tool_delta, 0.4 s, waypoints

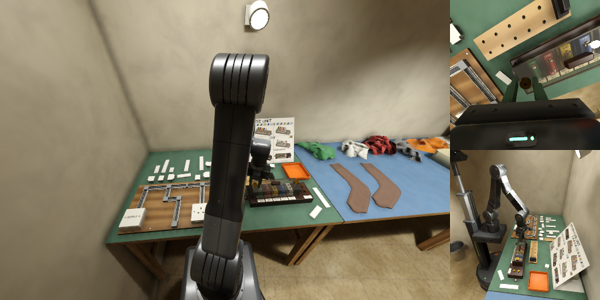R 148 594 494, 0 100 0, 96 0 -28, 30. Base. Camera 704, 0 61 79, 100 0 0

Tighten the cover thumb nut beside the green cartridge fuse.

R500500500500500401500 B500500500
